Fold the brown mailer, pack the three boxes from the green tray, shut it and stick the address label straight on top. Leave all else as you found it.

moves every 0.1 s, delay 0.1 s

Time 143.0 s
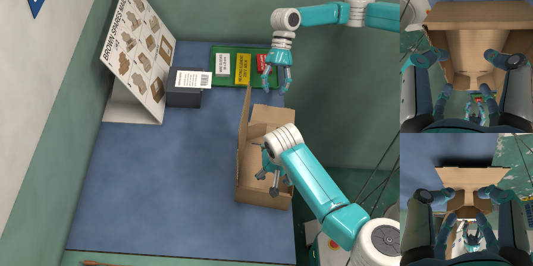C550 R560739495487577438557455432050t500468623i532500623m500532624r468500623e632709559 L548731424508594534417525451070t500542623i541500623m500459623r459500623e578678345

R506519496 L502499556e496500554
R507518495499500500500 L508504555e500502552
R505510497 L511509552
R502503499 L511514545
L508519530
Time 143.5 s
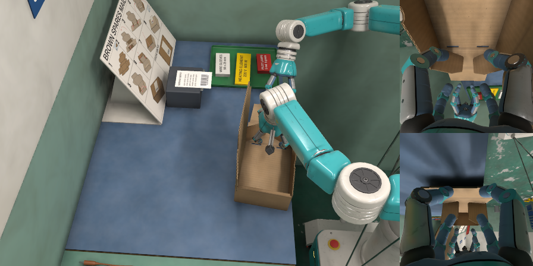C550 R563747494486577437557454432053t500466623i534500623m500533624r466500623e635713558 L551734454508594533417525451070t500542623i541500623m500459623r459500623e579681373

L504522515
L502527505
L501529500
L500523496
L498515490
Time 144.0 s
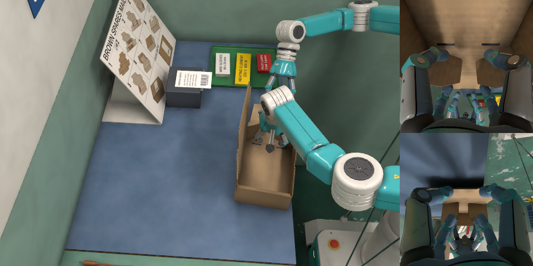C550 R563748494487577437557454432053t500466623i534500623m500533624r466500623e635713558 L552748459508594533417524451070t500542623i541500623m500459623r459500623e581689377

L497507484
L496502480e496500481
L497500481e496497483
L498501485
L499505491
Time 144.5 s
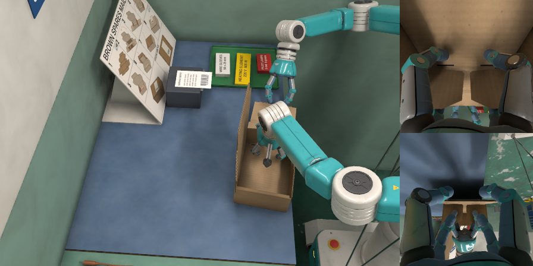C550 R563747494486577437557454432053t500466623i534500623m500533624r466500623e635713558 L550752451507594534417524450070t500542623i541500623m500458623r458500623e580690369

L500507495
L500506497m500500499
hold
hold
Lt500503501
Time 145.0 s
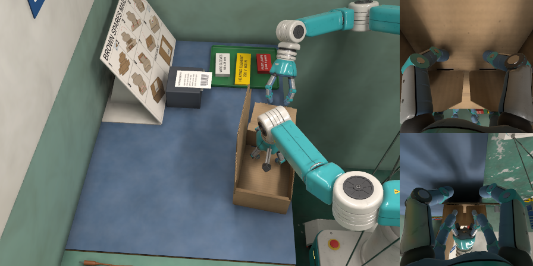C550 R563747494486577437557454432053t500466623i534500623m500533624r466500623e635713558 L550753449507594534416524451068t500540623i541500623m500458623r458500623e580690368

hold
Lt500504501i502500501
R499499500 Lm500501501
hold
Lt500505500
hold
Lt500506501i503500501r501500499
hold
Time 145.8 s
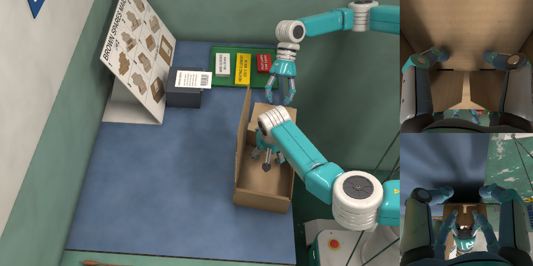C550 R563748494486577437557454432053t500466623i534500623m500533624r466500623e635713558 L550753449507594533416524451068t500540623i540500623m500458623r458500623e580690368

R500500497 L501505497t500506501i504500501
R499503492501501500500 L500505494
R499505488 L499505491t500507501
R500505488501501500500 L499505489i505500501r500500501
R498503486 L499505490i506500501
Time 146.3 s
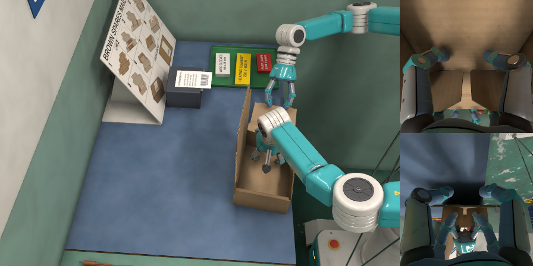C550 R562750489486577438556455431053t500466623i534500623m500533624r466500623e633714556 L549752447507594534416524451068t500540623i540500623m500458623r459500623e579690366

R495501477498500501500 Lt500508501r500500501
R494494473496500501500 Li506500501
R496481482 Lt500508501
R498469488498500501500 Li507500501m500500499
R497463484 Lt500509501
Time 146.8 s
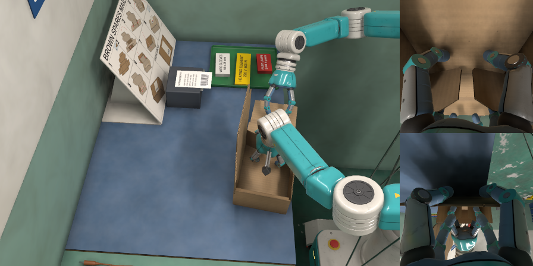C550 R560743479485574435557453433053t500466623i534500623m500533624r466500623e628715553 L549752447507594534416524451069t500540623i540500623m500459623r458500623e579690365

R495463476
R493467469 Li508500501
R492473466 Lt500509501
R492480466
R493487469 L500504498m500500501
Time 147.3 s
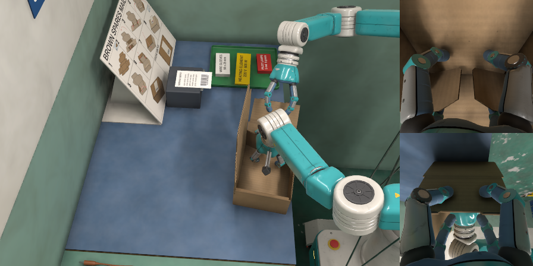C550 R556727463484574435557453433053t500466623i534500623m500533624r466500623e615710545 L549752447507594534416524451069t500541623i540500623m500458623r458500623e579690365

R495492477 L501500502500501499500t500510501i509500501
R499497494t500497500i503500500m500503500r497500500 L502493505i508500500r501500499
R505501522499501500500 L502483507r501500499
R511504545498500500500t500496500i505500499m500505499r496500499 L502474506t500497499i494500499m500507499r507500499
R515509557497500501500 L502469502t500481497i474500495m500522495r521500495
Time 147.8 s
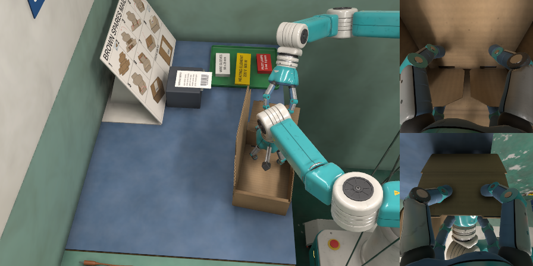C550 R556727465484574434557452433058t500464623i537500623m500535624r464500623e614709544 L550748449508594533416524452078t500550624i548500624m500459623r460500623e579689367

R516516560497500501500t500499500i501500500m500502500r499500500 L499470491497500501500t500475495i468500492m500528491r527500492
R515524558 L496477475492501502500t500499500i499500500m500496501r495500501e496478489
R512530548498500500500t500501500 L495487462487500503500t500502502i507500503m500490504r490500504e497479483
R507531530t500507499i491500498m500490498r510500498 L494496457486500503500t500505502i512500504m500486505r486500505e498484483
R504528515t500501500i498500500m500498500r502500500 L494503458486500503500m500494501
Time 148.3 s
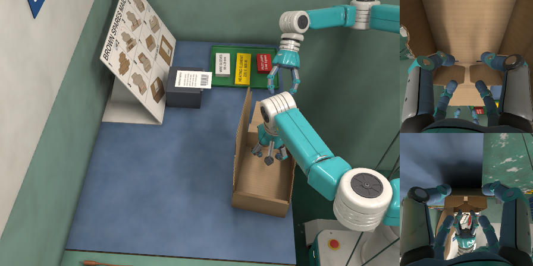C550 R563740494484570431557449435059t500464623i537500623m500536623r464500623e638713559 L547737434504598518415513448056t500536623i534500623m500467623r467500623e577677360

R502525507t500504500i496500500m500495500r504500500 L494511459486500503500
R501520503t500507499i491500499m500491498r509500498 L495521465487500503500
R501510501t500501500i499500500m500499500r501500500 L497531480492500502500
Rt500505499i492500498m500492498r508500498 L500534492
Rt500499501i502500501m500503501r497500501 L501527498
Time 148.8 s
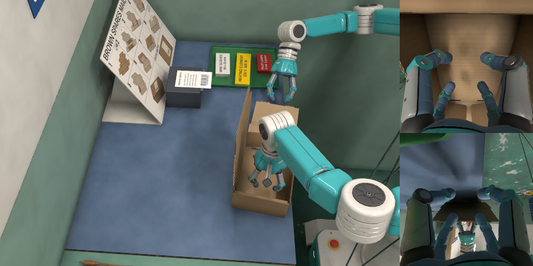C550 R564749496484570431557450435047t500469622i530500622m500529622r471500622e640716559 L545748419500600500415500447058t500536623i536500623m500464623r465500623e578678356

Rt500499501r497500501 L501517500
L501511500
L501508500
L501507500r499500500
hold
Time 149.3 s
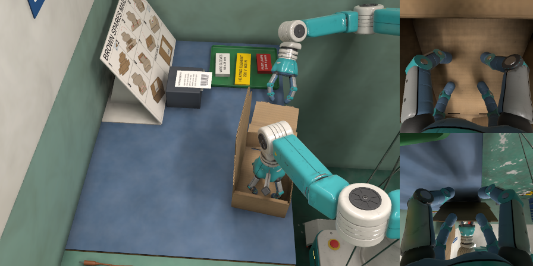C550 R564749496484571431557450435049t500468623i532500623m500532623r468500623e640716559 L545755419500600500415500447058t500536623i536500623m500464623r465500623e578684357

hold
Lr498500500
Rt500503500i498500500m500498500r502500500 Lr498500501
R500502497t500503499i496500499m500497499r504500499 L501507499502500499500
R500506493500501500500t500512496i484500495m500484495r516500495 L501506499504500498500i499500501
R501507491t500501500i498500500m500498500r501500500 L500506499506500498500t500500501
R501506492500501500500t500509497i487500496m500488496r512500496 L501507499507500498500
R498503487t500497502i505500503m500505503r495500503 Lr501500500
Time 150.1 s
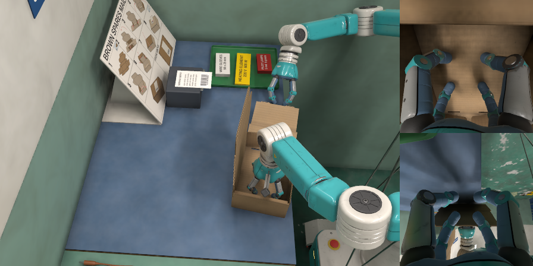C550 R565752494483571431556450434035t500475622i523500621m500523621r476500621e640718557 L545755419501600505415503447058t500536623i536500623m500464623r464500624e578685354

R494500480t500494501i508500502m500507502r493500502 L501508500
R494497481t500492502
R496494488t500496501i505500501m500505501r496500501
R498493493t500496500i505500500m500506500r494500500
R498491493499500501500i503500500m500504500r495500500
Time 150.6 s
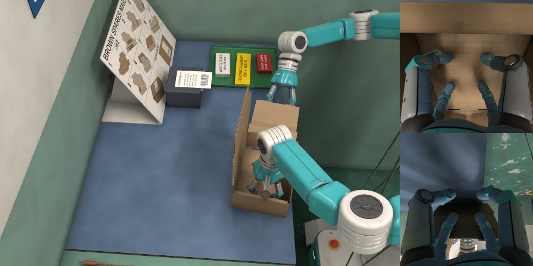C550 R563751486483571431556450434045t500470623i529500623m500529623r471500623e636719554 L545754419501600507415504447058t500535623i536500623m500464623r464500624e578685353

R496483484498500501500t500495500i506500500m500508500r493500500
R493474474497500501500t500497500i503500500m500504500r496500500
R492478472t500490500i510500500m500510500r488500500
R493488475498500500500t500497500i503500500m500502500r494500500
R492493470t500491500i510500500m500509500r486500500
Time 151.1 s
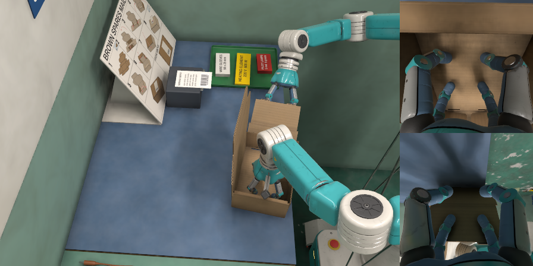C550 R560742475482568429557448436063t500462623i537500623m500538623r461500623e629719550 L545754419501600507415504447058t500535623i536500623m500464623r464500624e578685353

R490495461t500498500i503500500m500503500r492500500 Li498500502
R488496457501500500500t500490500i511500500m500510500r485500499
R489496459503500499500i508500500m500508500r487500499
R491498468506500498500
R494501476508500498500m500506500r495500499
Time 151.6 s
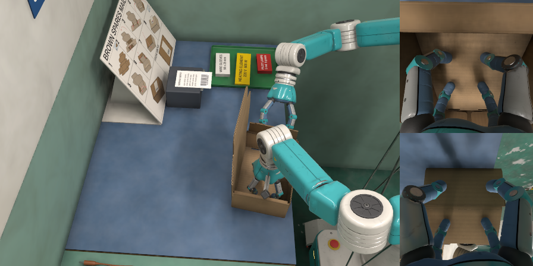C550 R555739455482569430557449435080t500452623i548500623m500545623r446500623e615719537 L545754419501600506415504447058t500535623i536500623m500464623r464500624e578685354

R496503483511501498500r504500500 Lt500501501i498500501
R497504488513501497500t500502500i498500500m500501501r504500501
R497507491517500495500m500498501r508500501
R498510494520500494500t500504500i496500500m500495500r507500501
R498510496522501495500
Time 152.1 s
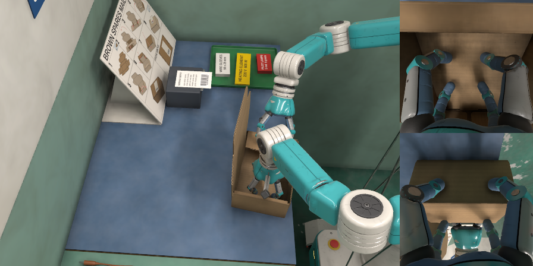C550 R553742448488586450554463424084t500452623i548500623m500549623r449500623e604711527 L545754419501600507415504447058t500535624i536500623m500464623r464500624e578685354

R498511497522501495500t500503500i501500500m500495500r505500500 Lt500501500
R498511498519500495500t500504500m500495500r505500500
R499511500515500496500t500504500i502500500m500495500r505500500
R500512501513500497500t500505500m500495500r505500500
R500512501512500497500t500505500m500500501r501500500
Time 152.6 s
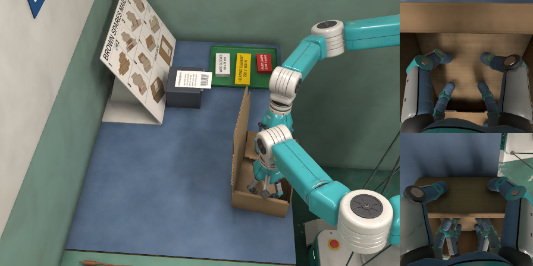C550 R553749448496598482551486415073t500458623i548500623m500545623r455500623e596704515 L545754419501600507415505447058t500536623i536500623m500464623r464500624e578685354

R500510501510500497500t500505500m500501500r499500500
R500508502508500498500t500505500m500501500 Li498500500
R500506502507500499500t500505500
R500504501506500499500t500502500i496500500m500495500r505500500
R500502501t500504499i490500499m500489499r511500499
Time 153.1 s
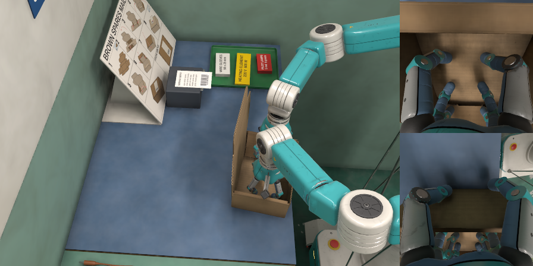C550 R553753449499600497551498414067t500465623i548500623m500545623r454500623e594703510 L545754419501600507415505447058t500536623i536500623m500464623r464500624e578685354

R500500502501500499500t500505499i489500499m500488499r512500499
Rt500506499i491500499m500489499r511500499
R500499502t500506499i493500499m500491499r509500499
R500499502t500506499i494500499m500492499r508500499
R500498502t500507499i493500499m500491498r509500498 Li497500501
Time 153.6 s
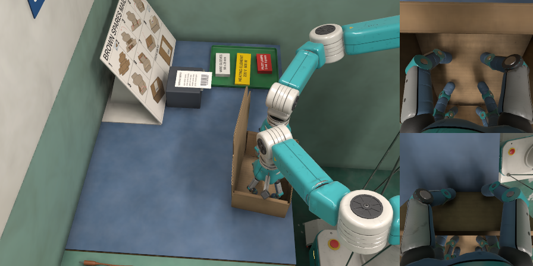C550 R553754449500600500551500414048t500472622i535500622m500534622r466500622e594703509 L545754419501600507415504447058t500536623i536500623m500464623r464500624e578685353

R500498502t500507499i492500499m500491498r510500498
R500499502t500508499i491500499m500490498r510500498
R501499502t500508498i491500498m500490498r510500498
R501499502t500510497i491500498m500488497r512500497
R501499502t500511496i492500498m500486496r514500496
